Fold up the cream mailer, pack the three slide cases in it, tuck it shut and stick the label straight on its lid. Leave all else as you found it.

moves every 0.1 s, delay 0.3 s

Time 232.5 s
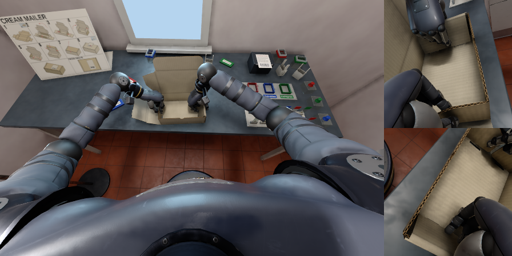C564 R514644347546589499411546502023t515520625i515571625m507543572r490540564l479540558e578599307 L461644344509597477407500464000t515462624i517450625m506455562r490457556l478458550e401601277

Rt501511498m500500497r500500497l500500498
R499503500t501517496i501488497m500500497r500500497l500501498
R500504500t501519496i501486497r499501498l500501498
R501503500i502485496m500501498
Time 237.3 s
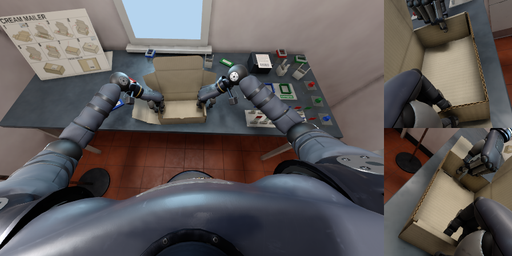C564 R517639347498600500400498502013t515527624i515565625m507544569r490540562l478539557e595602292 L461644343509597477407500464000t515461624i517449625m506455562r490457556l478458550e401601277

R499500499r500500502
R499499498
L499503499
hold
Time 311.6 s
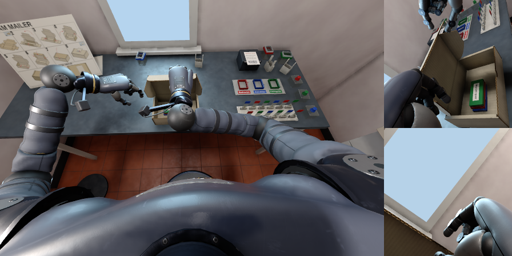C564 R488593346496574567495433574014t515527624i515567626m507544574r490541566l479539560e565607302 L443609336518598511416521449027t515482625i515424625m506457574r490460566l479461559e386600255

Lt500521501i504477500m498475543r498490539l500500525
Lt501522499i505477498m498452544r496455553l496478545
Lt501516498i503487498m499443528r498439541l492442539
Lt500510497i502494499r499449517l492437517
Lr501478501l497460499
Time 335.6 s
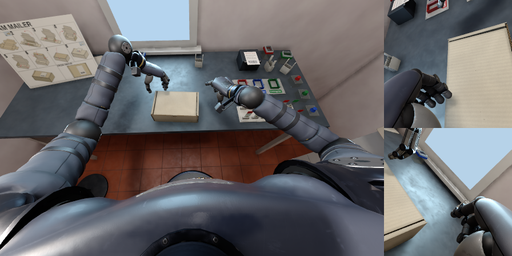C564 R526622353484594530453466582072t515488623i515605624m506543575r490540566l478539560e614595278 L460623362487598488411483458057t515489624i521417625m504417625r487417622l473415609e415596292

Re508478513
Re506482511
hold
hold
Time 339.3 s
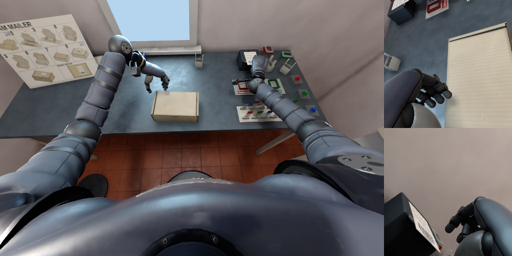C564 R593632414540563567498428569023t515520624i515574625m506543575r490540566l479539560e600598293 L460623362487598488411483458057t515489624i521417625m504417625r487417622l473415609e415596292

R499506512t500504500
R499503508t500504500i500496500
Rt500504500i500496500
Rt500504500
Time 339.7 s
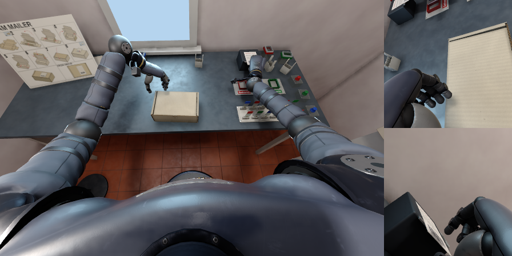C564 R593636420540563567498428569015t515526624i515570625m506543575r490540566l479539560e595598297 L460623362487598488411483458057t515489624i521417625m504417625r487417622l473415609e415596292

R500500500t500504500i500496500
Rt500504500i500496500
Rt500504500i500496500
Rt500505500i500496500
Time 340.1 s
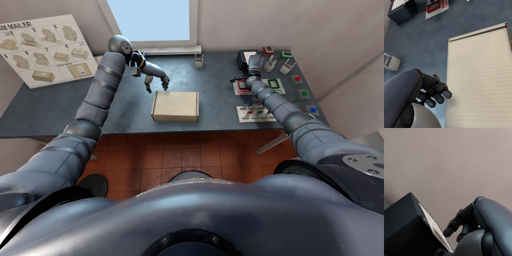C564 R592637423540563567498428569007t515532625i515565625m506543575r490540566l479539560e592598299 L460623362487598488411483458057t515489624i521417625m504417625r487417622l473415609e415596292

Rt499505500i500496500
Rt499505500i500496500
Rt500505500i501496500
Rt501503499i501497499m500500499l500500499
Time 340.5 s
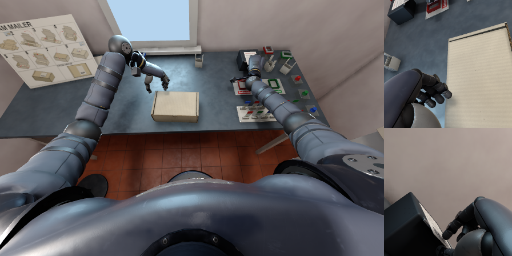C564 R592637423540563567498428569000t515537625i516560625m506543575r490540566l479539560e592598300 L460623362487598488411483458057t515489624i521417625m504417625r487417622l473415609e415596292

Rt501507497i501493498m500500497r500501498l500500498
Rt501508497i501492497r500500497l501500497
Rt500509497i501491497m500500497r500500497
Ri502490497m500500497r500500497l501501497
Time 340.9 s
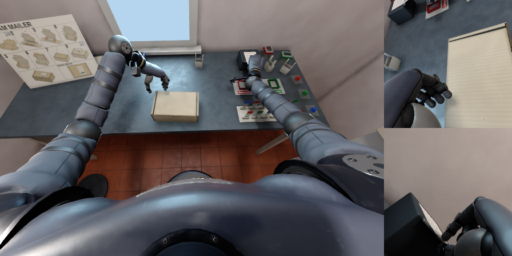C564 R592637423540563567498428569000t515540625i516559626m506543575r490540566l479539560e592598300 L460623362487598488411483458057t515489624i521417625m504417625r487417622l473415609e415597292

Ri502491497m500500497r500500497
Rm500500497r500500497l500500498
R500501500t501506498i501491497m500500497r500500497l500500498
R500499498m500500497l500500498
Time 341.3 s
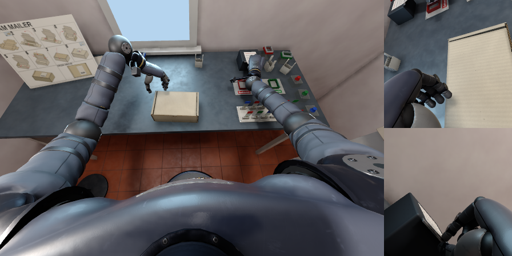C564 R592637423540563567498428569000t515542624i516558625m506544570r490540562l479540556e592598300 L460623362487598488411483458057t515489624i521417625m504417625r487417622l473415609e415597292

R500497495m500500497r500501497l500501498
R500493490i502490497m500500497l500501498
R500487485
R502478481t499504499i501493498m500501498r499501499l500501499
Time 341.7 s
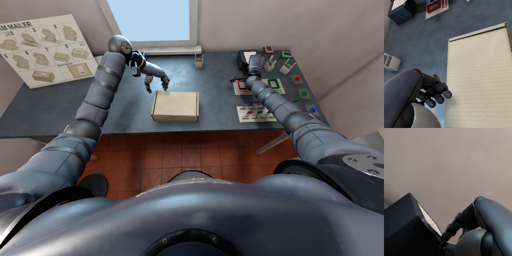C564 R593636423540563567498428569000t515543624i516558625m506544567r490540559l479540554e592598299 L460623362487598488411483458057t515489624i521417625m504417625r487417622l473415609e415596292

R503472482t499501499i500497499m500501500r499502500e527491485
R502467484i500499500m500500501r500501501l500500501e528487488
R499463486t500502499i500498499m500500503r500500502l501499502e524486490
R492462487t500503499i500497499e517488493
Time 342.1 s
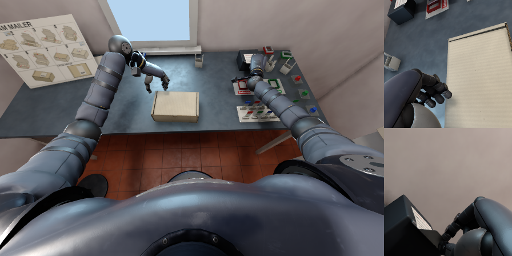C564 R593631418540563567498428569000t515543624i517555625m507544564r490541557l478541552e599598294 L460623362487598488411483458057t515489624i521417625m504417625r487417622l473415609e415597292

R485466488501501500500t500502500i500498499m500500501e509492497
R475479484502501500500m500500501r500500501l500500501e502500498
R467491480502501500500e497507497
R463498478r500500501e492511496
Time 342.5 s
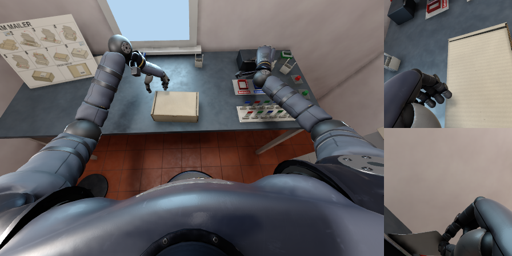C564 R592616411540563567498428569000t515543623i516555625m507544566r490542559l479541553e609593289 L460623362487598487411483458057t515489624i521417625m504417625r487417622l473415609e415596292

R462499477502501500500i500497499e490513497
R462500476i500498499e488513498
R462500476502501500500e486514499
R463500477
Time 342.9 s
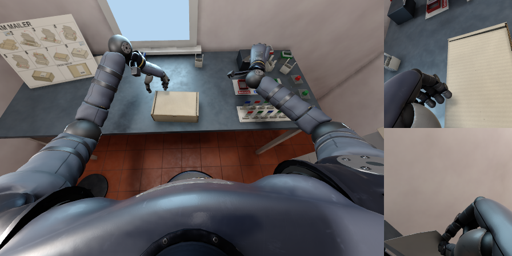C564 R579610403541562568499427568000t515543624i516555625m507544567r490542560l478541554e608594288 L460623362487598487411483458057t515489624i521417625m504417625r487417622l473415609e415596292

R463500477501500500500
R462500477501500500500m500499501
R462500477502501500500
R462500477e477514502
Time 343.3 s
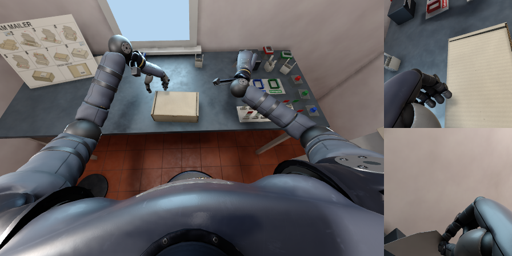C564 R561610392541560569500425566000t515543624i516555624m507544567r490542560l478541554e601602287 L460623362487598487411483458057t515489624i521417625m504417625r487417622l473415609e415596292

R462500477501501500500e477512502
R463499477502501500500
R463500476l501500501
R463500476501501500500
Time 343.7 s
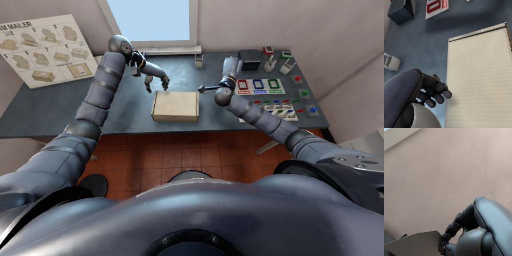C564 R545610382542558570500423564000t515543624i516555624m507544568r490542560l478541554e591608288 L460623362487598487411483458057t515489624i521417625m504417625r487417622l473415609e415596292

R462500477501501499500
R462500477502501500500e471509501
R463500477
R463499477501500500500
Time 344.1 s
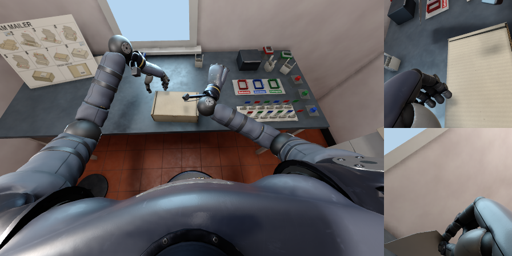C564 R531610373543557570501422563000t515543624i516555624m507544568r490542560l479540555e582613287 L460623362487598488411483458057t515489624i521417625m504417625r487417622l473415609e415596292

R462500477501500500500
R462500476502501500500
R462500477e466504496
R462503478501501500500e466502496
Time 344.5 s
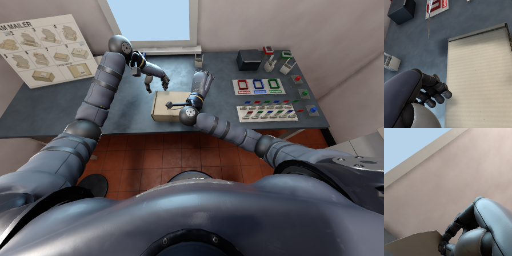C564 R515610363543555571502421561000t515543624i516555624m507544568r490542560l479541555e569617286 L460623362487598487411483458057t515489624i521417625m504417625r487417622l473415609e415596292

R462506481501501500500t501501500e466501495
R463514487502500500500e467499497
R467519493e472494504
R480514498501500500500i500498500e483494506
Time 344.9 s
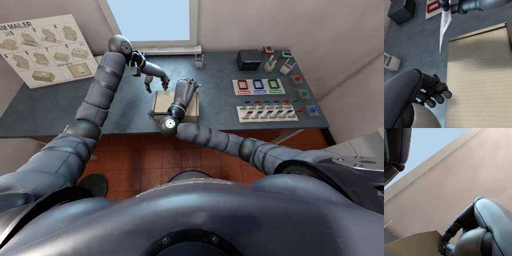C564 R498610353544554572502419559000t515543624i516555624m507544568r490542560l479541555e554619284 L460623362487598488411483458057t515489624i521417625m504417625r487417622l473415609e415596292

R493505500t500503499e494497504
Rt500502499m500500499l500500499
Rt500503499
Ri500497499
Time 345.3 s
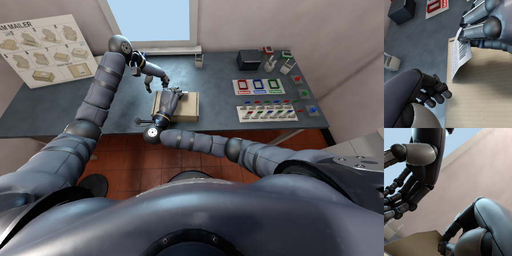C564 R485616350545552573502418557000t515542624i516555625m507544568r490542560l479541555e543617285 L460623362487598488411483458057t515489624i521417625m504417625r487417622l473415609e415596292

hold
R500504500m500500501l500500501
R500511500e501497506
R500515498e502496509
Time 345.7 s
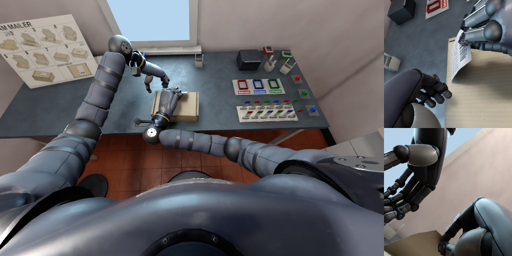C564 R485616350545552573502418557000t515542624i516555625m507544567r490542560l479540554e542617285 L460623362487598488411483458057t515489624i521417625m504417625r487417622l473415609e415596292

R501514496e501497506
R500514493e501499502
R500515490e500500500
R500516489e499502496
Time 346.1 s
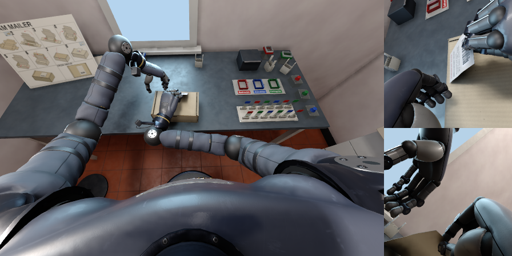C564 R485621349545552573502418557000t515542624i516555625m507544568r490542560l478540555e543616287 L460623362487598488411483458057t515489624i521417625m504417625r487417622l473415609e415596292

R500516490e499503493
R499515491
R500514492
R500511495
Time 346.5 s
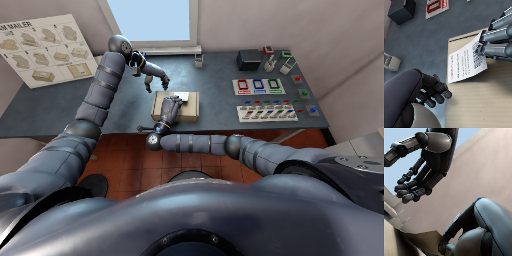C564 R485626346545552573502418557000t515542624i516555625m507544568r490542560l478540555e543616287 L460623362487598488411483458057t515489624i521417625m504417625r487417622l473415609e415596292

hold
hold
hold
L515504497
